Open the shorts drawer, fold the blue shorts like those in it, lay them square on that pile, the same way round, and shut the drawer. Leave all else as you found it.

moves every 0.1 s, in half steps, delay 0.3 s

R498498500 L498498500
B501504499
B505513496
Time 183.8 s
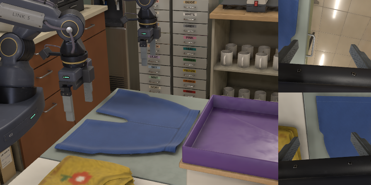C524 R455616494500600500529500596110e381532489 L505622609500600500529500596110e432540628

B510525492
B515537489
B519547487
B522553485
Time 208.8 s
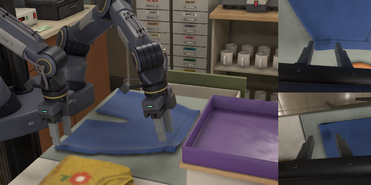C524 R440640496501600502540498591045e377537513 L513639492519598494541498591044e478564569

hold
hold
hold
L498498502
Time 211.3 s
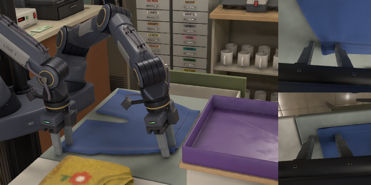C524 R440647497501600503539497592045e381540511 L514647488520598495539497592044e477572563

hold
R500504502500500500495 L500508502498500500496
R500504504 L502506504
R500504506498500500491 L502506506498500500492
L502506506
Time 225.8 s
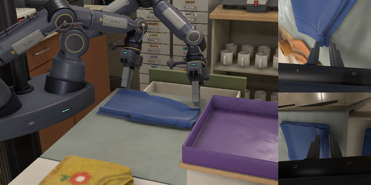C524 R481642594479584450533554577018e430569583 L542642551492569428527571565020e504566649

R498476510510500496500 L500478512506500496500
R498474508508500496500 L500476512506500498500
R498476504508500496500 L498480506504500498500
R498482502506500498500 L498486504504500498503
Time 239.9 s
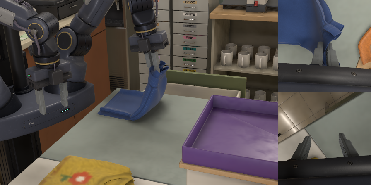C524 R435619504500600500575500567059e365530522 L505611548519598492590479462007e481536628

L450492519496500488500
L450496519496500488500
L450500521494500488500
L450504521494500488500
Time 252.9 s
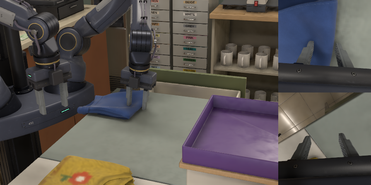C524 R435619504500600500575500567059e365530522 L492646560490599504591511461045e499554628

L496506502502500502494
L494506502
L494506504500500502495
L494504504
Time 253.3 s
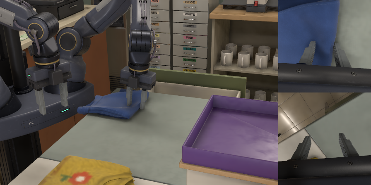C524 R435619504500600500575500567059e365530522 L491646560488599505591513461034e500554628

L496506502502500504494
L494506504502500504500
L494506504502500504495
L492506504502500504500
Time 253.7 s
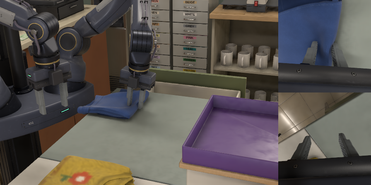C524 R435619504500600500575500567059e365530522 L490646560487599505591514461030e500554628

L492506504502500506493
L492504504502500508500
L494504504504500508493
L492506504504500508500
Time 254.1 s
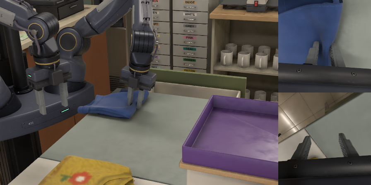C524 R435619504500600500575500567059e365530522 L490646561483598507590518461023e500555627

L492506504504500508492
L494504504502500504492
L496506502500500502494
L496506502500500500494
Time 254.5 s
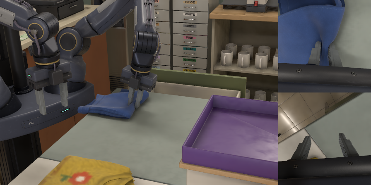C524 R435619504500600500575500567059e365530522 L489646561478597509589524462016e502557627

L496508502500500500494
L496506502500500500495
L496506502500500500495
L496506502500500500495
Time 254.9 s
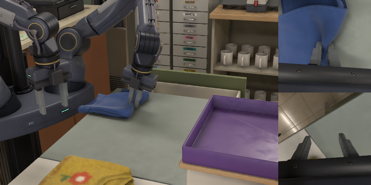C524 R435619504500600500575500567059e365530522 L489646561476597510589526462010e502557627

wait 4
L498496502
L496490502
L494482502500500502500
L492474502
L492464504502502504500
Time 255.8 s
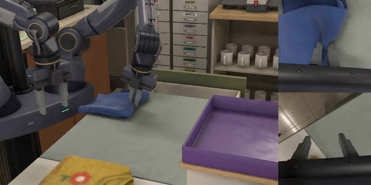C524 R435619504500600500575500567059e365530522 L489645561476596510589526463009e502557627

L492460504502502504500
L492458504502500504500
L490458504502500504500
L488458504
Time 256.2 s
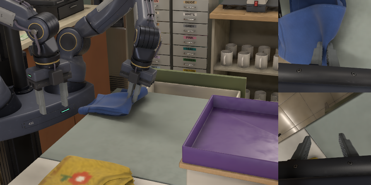C524 R435619504500600500575500567059e365530522 L487639562474596511588528462009e499554628

L488458504
L486460506
L486460506e488488512
L484460508
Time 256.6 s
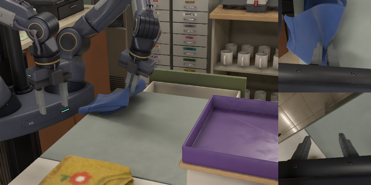C524 R435619504500600500575500567059e365530522 L486631562472595512587531462009e497551630

L486460508
L486460508
L488460508
L488458508
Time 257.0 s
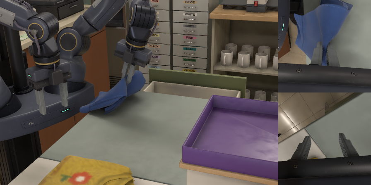C524 R435619504500600500575500567059e365530522 L483623564472595512588530462009e493547632

L490458508
L492458506
L494460506
L494462508
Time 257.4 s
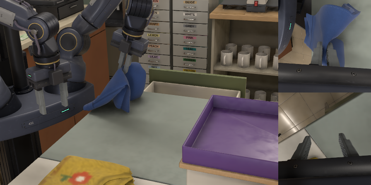C524 R435619504500600500575500567059e365530522 L481613565472595512588530462009e488542635

L494466508
L496474506
L498480504
L498488502
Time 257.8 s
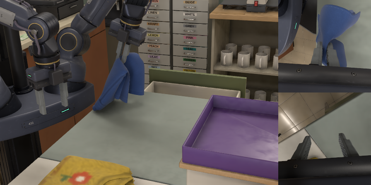C524 R435619504500600500575500567059e365530522 L480606566472595512588530462009e485540636

hold
hold
hold
hold
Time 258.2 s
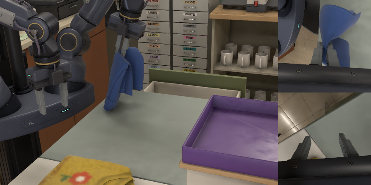C524 R435619504500600500575500567059e365530522 L480602567472595512588531462009e483539637

hold
hold
hold
hold
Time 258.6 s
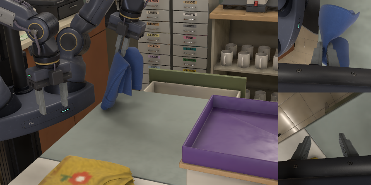C524 R435619504500600500575500567059e365530522 L480602567472595512587531462009e483539637

hold
hold
hold
hold
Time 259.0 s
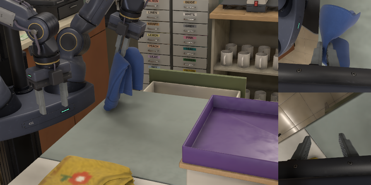C524 R435619504500600500575500567059e365530522 L480602567472595512587531462009e483539637

hold
hold
hold
hold
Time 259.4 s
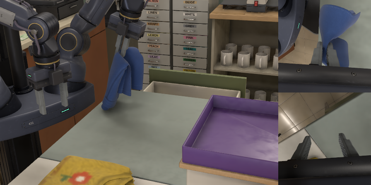C524 R435619504500600500575500567059e365530522 L480602567472595512587531462009e483539637

hold
hold
hold
hold
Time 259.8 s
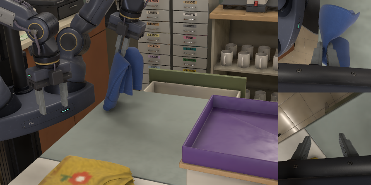C524 R435619504500600500575500567059e365530522 L480602567472595512587531462009e483539637

hold
hold
hold
hold
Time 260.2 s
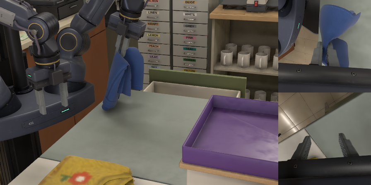C524 R435619504500600500575500567059e365530522 L480602567472595512587531462009e483539637

hold
hold
hold
hold
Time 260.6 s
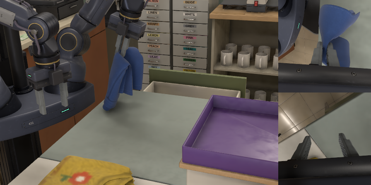C524 R435619504500600500575500567059e365530522 L480602567472595512587531462009e483539637

hold
hold
hold
hold
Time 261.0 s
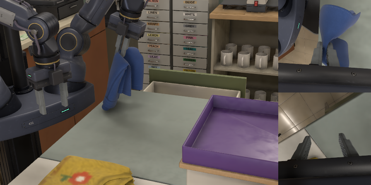C524 R435619504500600500575500567059e365530522 L480602567472595512587531462009e483539637

L498498508
L500496514
L500496518
L502496518
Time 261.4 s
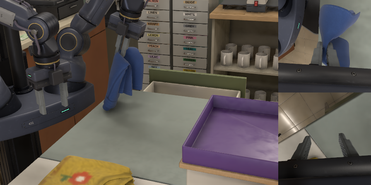C524 R435619504500600500575500567059e365530522 L480602567472595512587531462009e483539637

L502496522
L502496526
L503496530e480492520
L503496534e476490522
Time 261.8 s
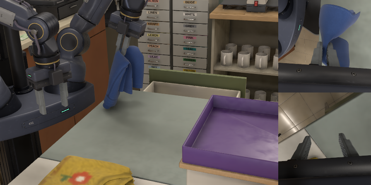C524 R435619504500600500575500567059e365530522 L480602570472595512588531462009e481537639

L503496540
L503496548
L503496556500500502500
L503496560
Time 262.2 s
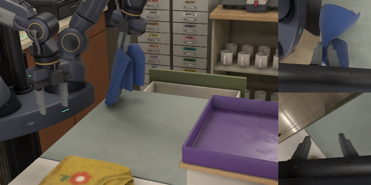C524 R435619504500600500575500567059e365530522 L481601576472595512588531462009e476535644

L501498562
R498498500 L499498564
L499496564
L499498564502498500500
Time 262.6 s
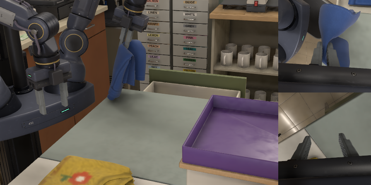C524 R435619504500600500575500567059e365530522 L483601589471595512587531462009e456527646

L499500566
L497500566
L493500564500502502500
L493502564
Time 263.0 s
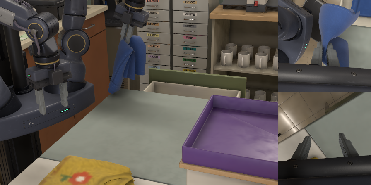C524 R435619504500600500575500567059e365530522 L483601602471595512588531463009e439522641

L493504564502500502500
L491504564e472498481
L489506564502500502500e474498480
L487508562
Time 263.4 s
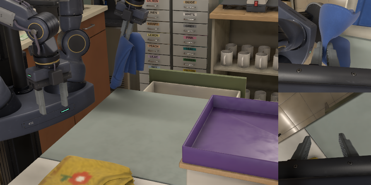C524 R435619504500600500575500567059e365530522 L482602616470595512587532463009e430522638

L485512562502500502500
L483516558502500502500
L479526548502500504500
L475536540504500504500
